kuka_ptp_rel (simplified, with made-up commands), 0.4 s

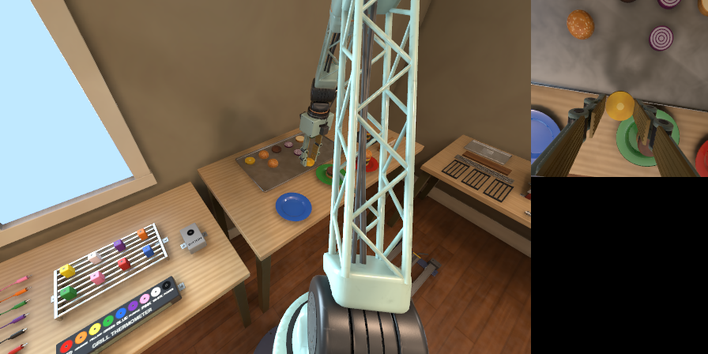R joints 41 42 107 2 31 -43, 601 -487 93, 1 1 -100, 0 -100 -1, 54. Torso joints 212. Camera 47 163 765, 59 -41 -69, -57 -82 0

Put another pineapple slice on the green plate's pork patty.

PTP_REL {A1 5.15, A2 0.02, A3 -1.16, A4 -0.03, A5 1.16, A6 -5.13}
GRIP(53.1)
